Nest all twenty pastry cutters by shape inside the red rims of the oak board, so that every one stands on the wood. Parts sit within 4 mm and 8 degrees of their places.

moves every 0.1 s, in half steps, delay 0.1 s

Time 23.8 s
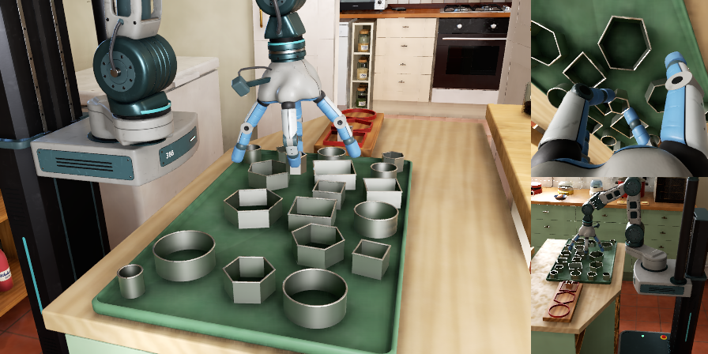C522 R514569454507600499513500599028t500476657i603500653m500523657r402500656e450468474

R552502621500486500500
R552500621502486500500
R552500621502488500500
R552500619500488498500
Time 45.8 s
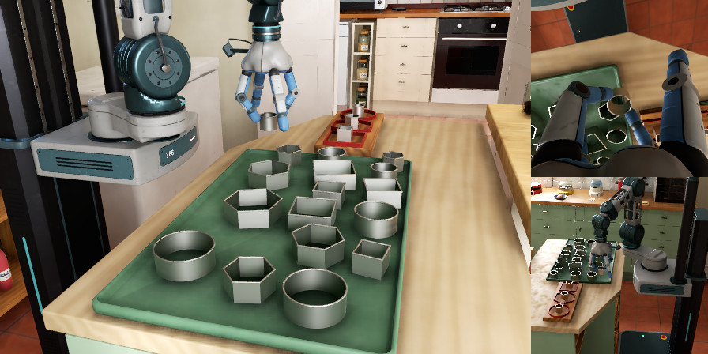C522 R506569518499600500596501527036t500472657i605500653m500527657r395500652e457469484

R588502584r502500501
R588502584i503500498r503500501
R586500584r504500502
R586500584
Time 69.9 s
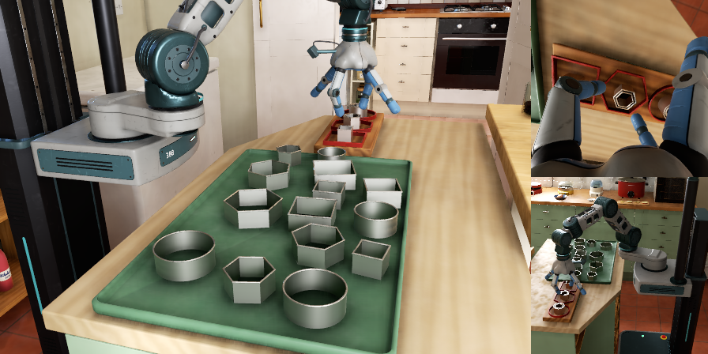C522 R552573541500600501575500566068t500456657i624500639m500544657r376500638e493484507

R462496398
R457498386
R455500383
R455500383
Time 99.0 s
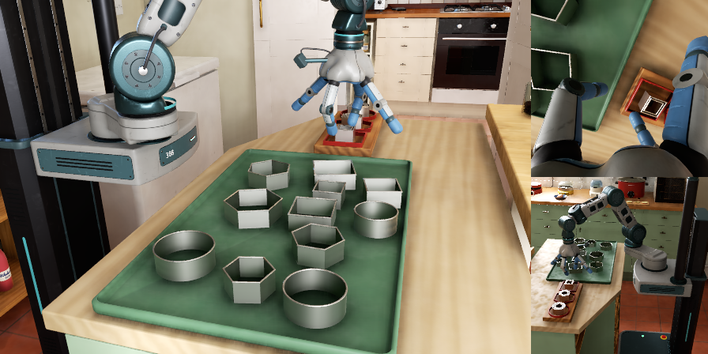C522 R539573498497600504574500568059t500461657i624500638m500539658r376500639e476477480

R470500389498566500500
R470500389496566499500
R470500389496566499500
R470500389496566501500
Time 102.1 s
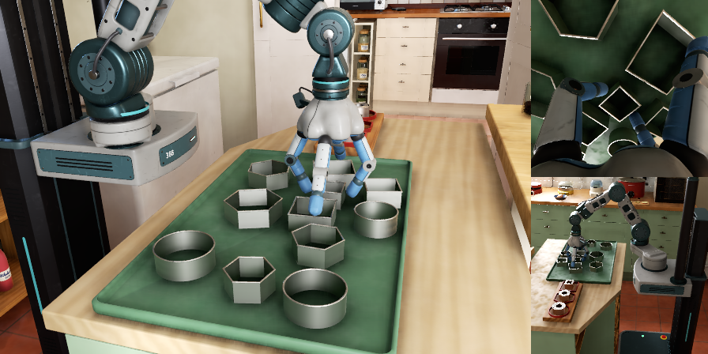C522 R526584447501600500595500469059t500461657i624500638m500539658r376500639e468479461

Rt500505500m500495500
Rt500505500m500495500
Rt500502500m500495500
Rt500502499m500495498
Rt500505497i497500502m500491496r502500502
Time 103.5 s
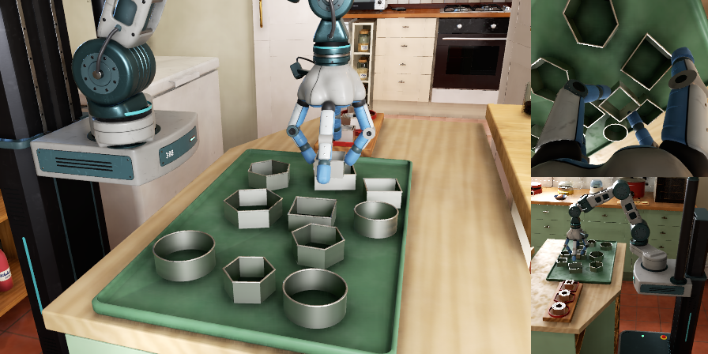C522 R528570454501600500599499484046t500467657i607500651m500532657r390500650e463474466

R526498601500440500500
R527500604500438500500i494500503r503500502
R527500604502438500500r504500502
R527500604502440500500
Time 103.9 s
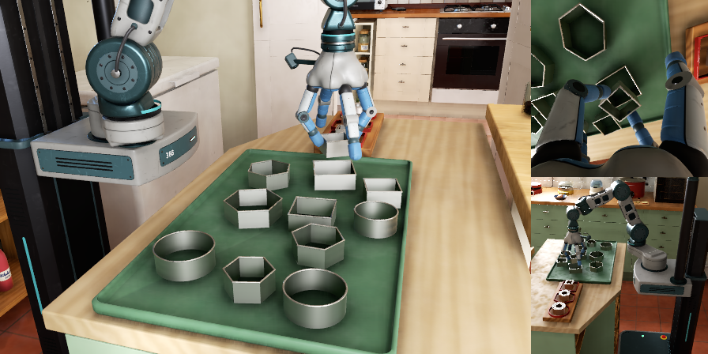C522 R534569475500600500596500527046t500467657i600500655m500532657r395500653e468474474

R528500602500440500500
R525500603500438500500i498500501r502500501
R525500603500438500500r503500501
R527500604500440500500
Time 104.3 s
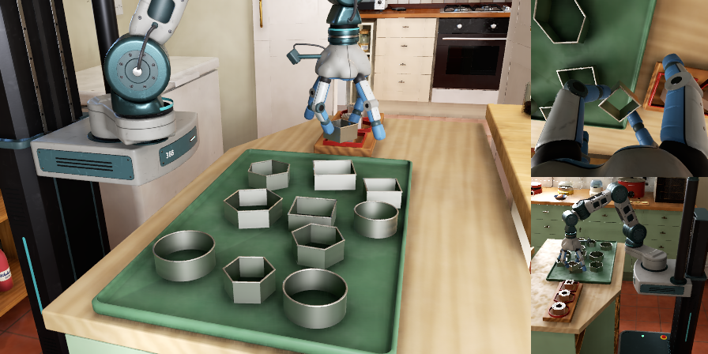C522 R539569497500600500574500567046t500467657i598500656m500532657r398500654e476476483

R525500597500444498500e534518544
R522502584500450498500r502500501
R517504564500460500500
R513506547500472500500
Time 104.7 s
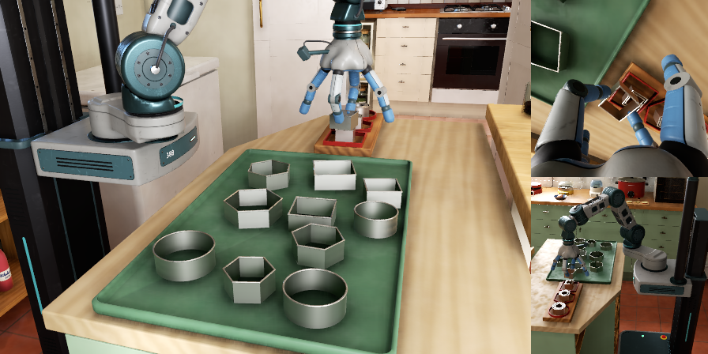C522 R544569517500600500542500591046t500467657i597500656m500532657r401500655e482479492

R507506529502482500500
R502502515502490499500
R502502507
hold
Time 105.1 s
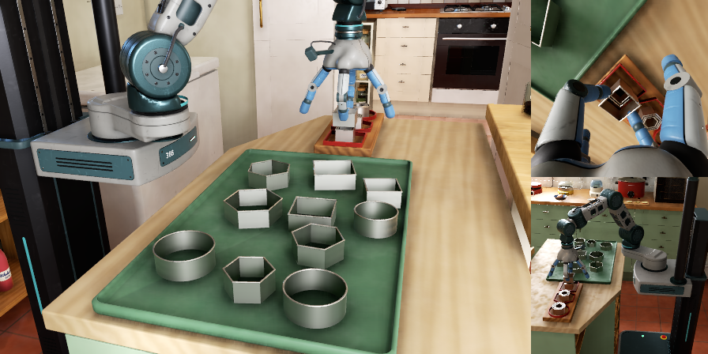C522 R546570522500600500531500595046t500467657i597500656m500532657r402500656e484480494

hold
hold
hold
hold
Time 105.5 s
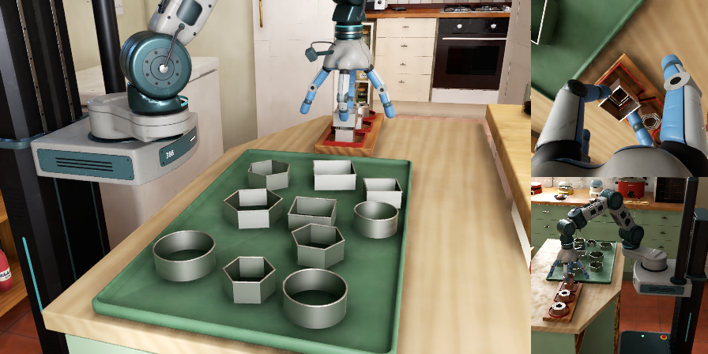C522 R546571522500600500531500595046t500467657i597500656m500532657r402500656e484480494

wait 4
R500510500
R500522500500500502500
R500536500
R500542500
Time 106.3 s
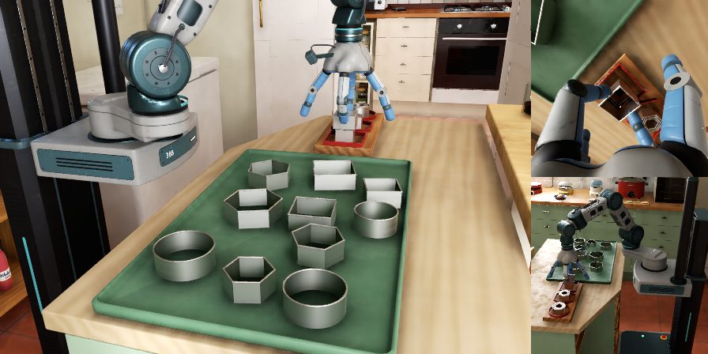C522 R546574522499600500531500595046t500467657i597500656m500532657r402500656e486481495

R500536500
R500524500
hold
hold
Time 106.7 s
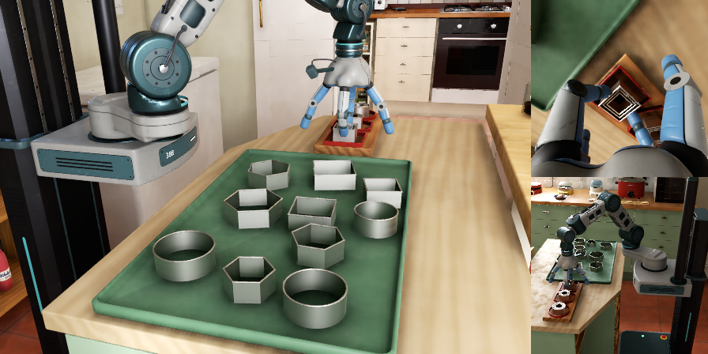C522 R546581523499600500531500595046t500467657i597500656m500532657r402500656e488483496

R500500500
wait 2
Rt500504499m500494498
Rt500500499m500499500
Rt500498500m500502500
Rt500496500m500504500
Rt500491501i508500496m500510500r492500496
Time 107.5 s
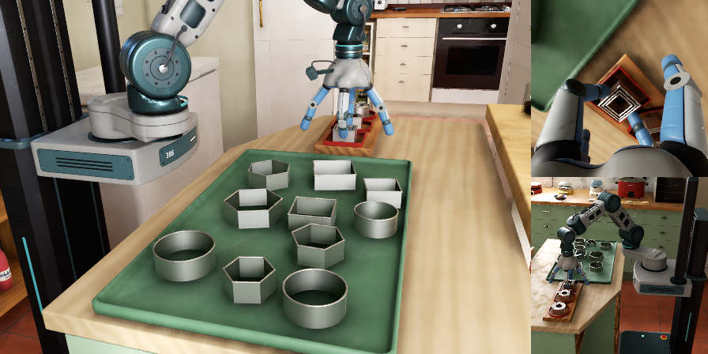C522 R546581523499600500531500595051t500464657i597500656m500534657r402500656e488483496

Rt500491500i515500491m500510500r485500491
Rt500495500i520500487m500507500r485500491
Ri516500489r486500490
R500490500i512500491r489500492
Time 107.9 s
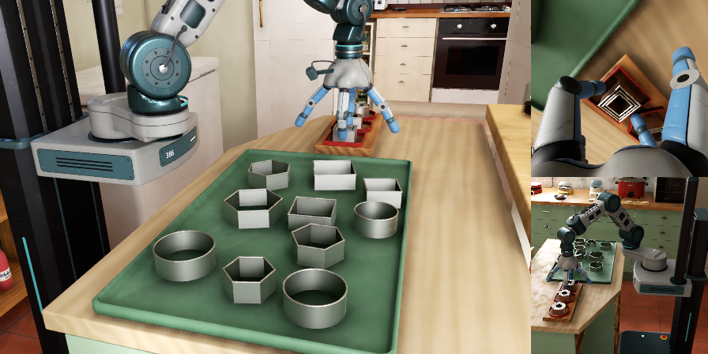C522 R546581523499600500531500595068t500457657i616500645m500544658r387500647e488483496

R500472500i507500494r491500493
R495462488500502500500i505500496r494500495
R488466468500506500500r496500496
R476476438500510500500
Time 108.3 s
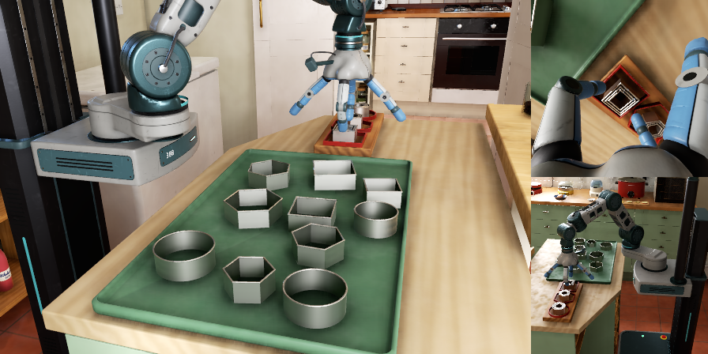C522 R545574520500600500533500594068t500457657i624500639m500544658r378500639e484480493

R465488411500514500500r498500499
R456496390500518500500
R452498379500522502500
R452498374500522502500
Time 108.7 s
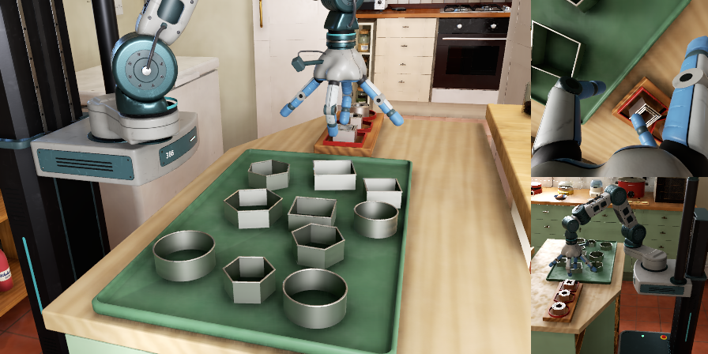C522 R536573498500600500545500589068t500457657i624500638m500544658r376500638e473476482

R452500374500522500500
R452500374498520500500e445496447
R451500376498520501500
R451500376500522502500
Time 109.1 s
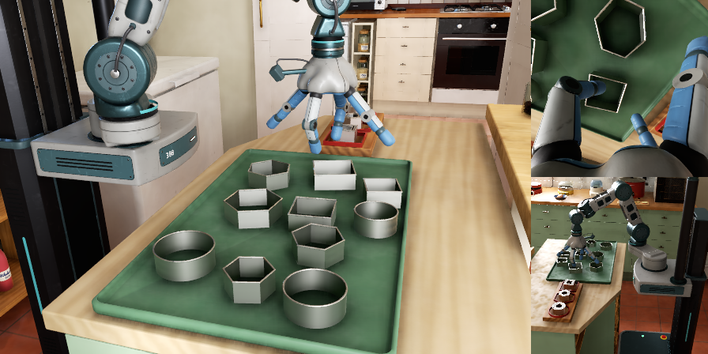C522 R526573471500600500558500582068t500457657i624500638m500544658r376500638e462474470

R452500374500522500500
R452500374498522500500
R450500374498522500500
R452500374500522500500
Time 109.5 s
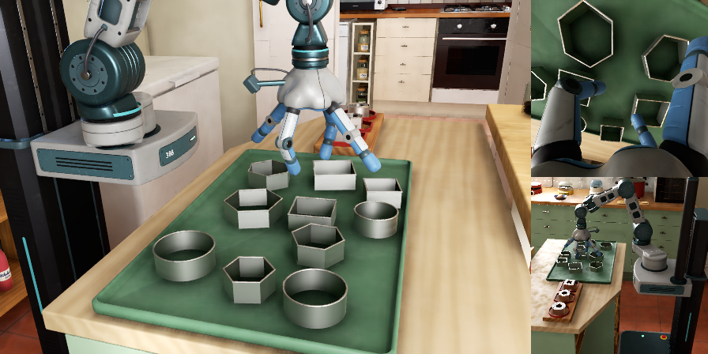C522 R516573444500600500570500571068t500457657i624500638m500544658r376500638e454474461

R452500374500522502500
R452500374498522501500
R451498376498522500500
R451500376498522500500
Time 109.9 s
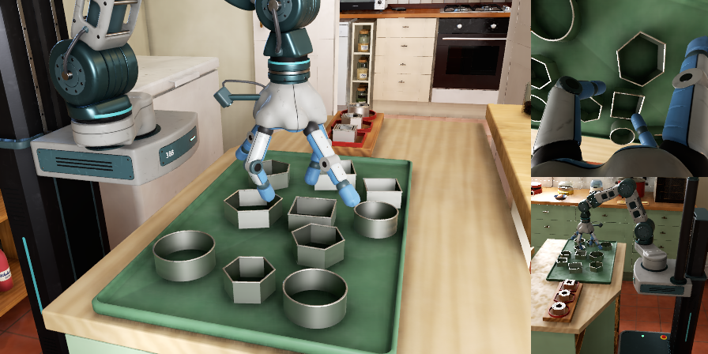C522 R505572417500600500581500559068t500457657i624500638m500544658r376500638e450476452

R452500374498522500500e487524445
R456502381498520500500
R458508397500518500500
R469516420498514500500
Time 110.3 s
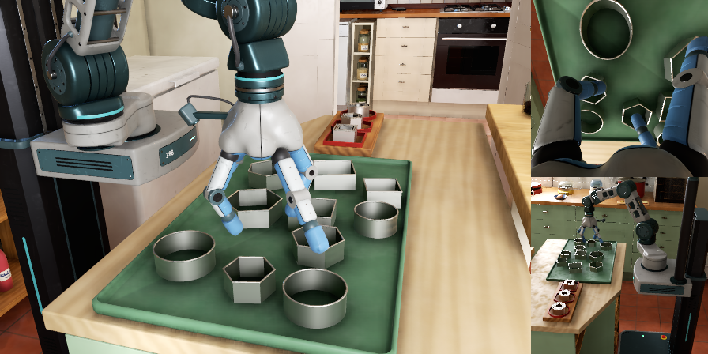C522 R495573392500600501589500546068t500457657i624500638m500544658r376500638e449481440

R479522443498510500500
R486520466498506500500
R492516482
R498510493
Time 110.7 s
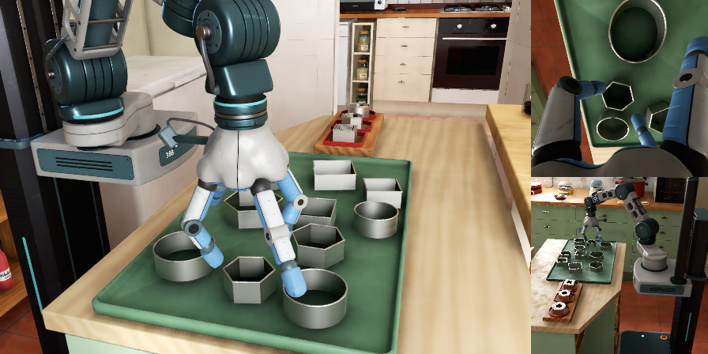C522 R492577384500600501591500542068t500457657i624500638m500544658r376500638e449484435

R500504498
hold
hold
R502516500
R502530500
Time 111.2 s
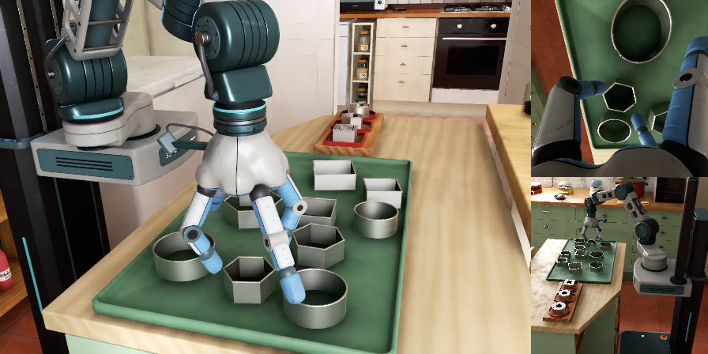C522 R492578383500600500591500542068t500457657i624500638m500544658r376500638e449485434

R502532500
R500524502500502500500
R500512502
hold
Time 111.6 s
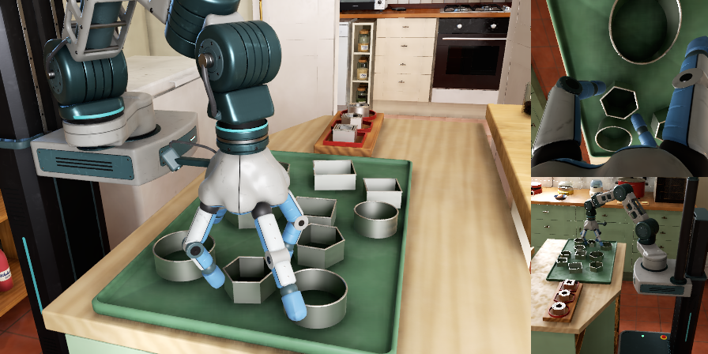C522 R492584384500600500591500541068t500457657i624500638m500544658r376500638e451487433

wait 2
Rt500504500m500495500
hold
Rt500504500m500495500
Rt500504500m500495500
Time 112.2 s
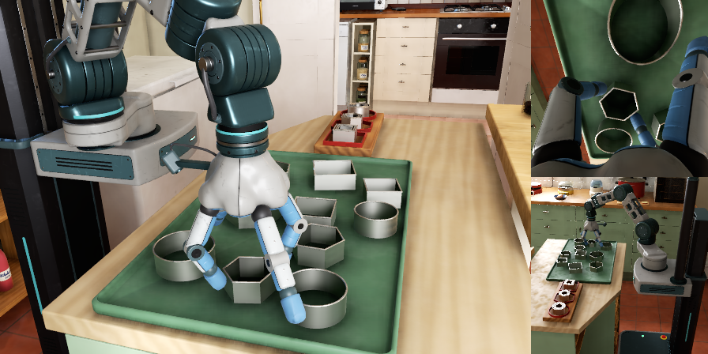C522 R492584384500600500591500541061t500460657i624500638m500540657r376500638e451487433

Rt500504500m500495500
Rt500500501m500499500
Rt500503499m500494498r501500501
Rt500506498i496500503m500489497r504500504
Rt500508497i493500506m500487496r507500506
Rr507500506
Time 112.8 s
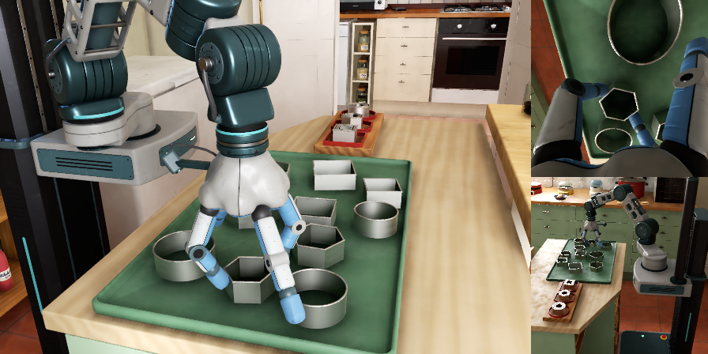C522 R492584384500600500591500541055t500463657i620500641m500537657r379500641e451487433

R500488500t500508498i493500505m500487496r507500505
R500470500t500508498i493500505r507500505
R501452502i493500505r507500505
R502440509i493500505r507500505
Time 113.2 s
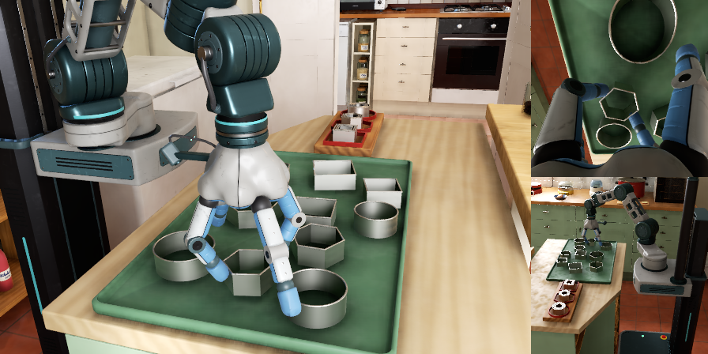C522 R492579384500600500591500541055t500463657i612500647m500537657r388500648e450485434

R510444527500498502500i493500505r507500505
R521456555500496502500i493500504r507500504
R533474583500496500500i494500504r504500502
R539488605502494500500e495476550
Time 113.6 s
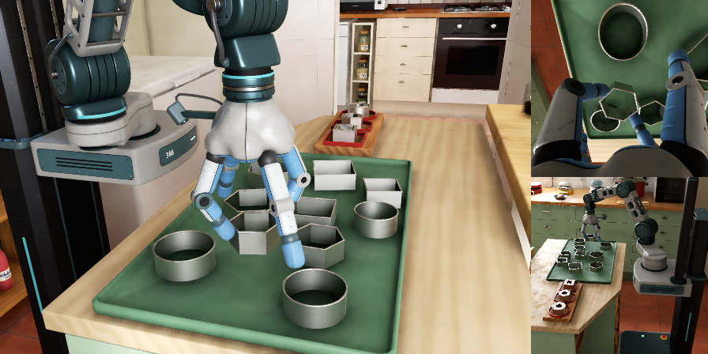C522 R496569394500600499590500543055t500463657i604500653m500537657r396500653e448479443

R545496617502494500500i496500502r504500502e499480551
R546500619502494500500i500500499r504500502
R548500621502494500500
R546500621502492500500i498500501r503500501
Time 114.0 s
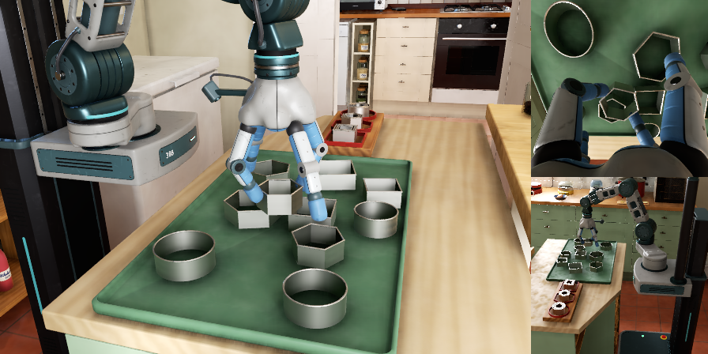C522 R506569419500600499588500547055t500463657i602500654m500537657r399500654e449475454

R544500619502492500500i495500502r503500501
R546500619502494500500
R546500619502494500500
R546500621500494500500
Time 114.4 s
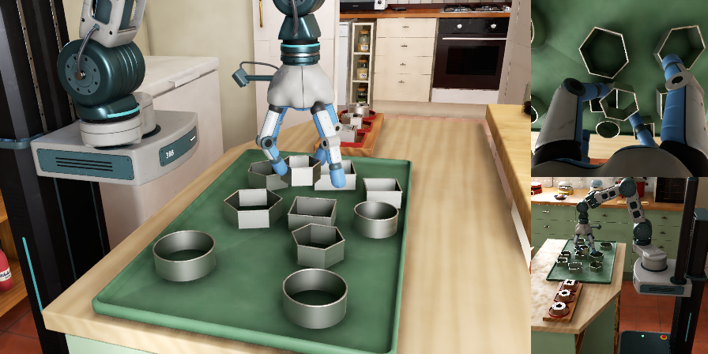C522 R516569445500600500586500551055t500463657i597500656m500537657r402500656e453472463

R546500619500494500500
R546500619502494500500
R546500619502492500500
R544500620502492499500e539510535
